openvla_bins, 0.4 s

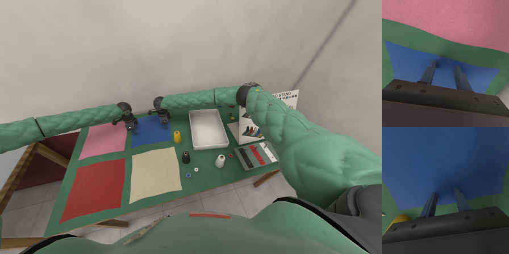R -188 -12 958, 0 64 77, -25 -75 62, 42. L -399 28 924, 0 64 77, -25 -75 61, 44. Base. Head -8 50. Camera 745, 0 -64 -77

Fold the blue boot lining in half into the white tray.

128 128 128 128 128 128 83 128 128 128 128 128 128 89 128 128 128 128 128
